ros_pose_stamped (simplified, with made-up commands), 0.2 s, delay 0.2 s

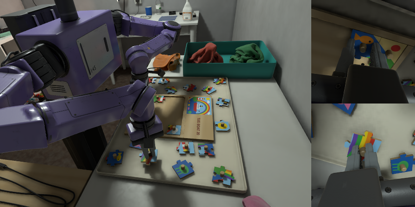R 388 -242 49, 0 0 -100, 78 63 0, 11. L 269 39 32, 0 0 -100, -21 98 0, 30. Base. Camera 575 -615 534, -29 76 -58, 95 29 -10
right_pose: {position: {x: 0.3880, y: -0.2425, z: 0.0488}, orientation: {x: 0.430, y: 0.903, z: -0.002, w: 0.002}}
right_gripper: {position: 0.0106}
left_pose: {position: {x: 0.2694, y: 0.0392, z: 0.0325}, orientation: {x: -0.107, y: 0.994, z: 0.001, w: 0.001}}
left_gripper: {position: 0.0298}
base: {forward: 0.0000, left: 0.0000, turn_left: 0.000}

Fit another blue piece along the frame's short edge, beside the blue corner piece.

right_pose: {position: {x: 0.4012, y: -0.1806, z: 0.0737}, orientation: {x: 0.442, y: 0.897, z: -0.002, w: 0.003}}
right_gripper: {position: 0.0065}
left_pose: {position: {x: 0.2828, y: 0.0619, z: 0.0597}, orientation: {x: -0.262, y: 0.965, z: 0.001, w: 0.001}}
base: {forward: -0.0001, left: 0.0000, turn_left: 0.000}
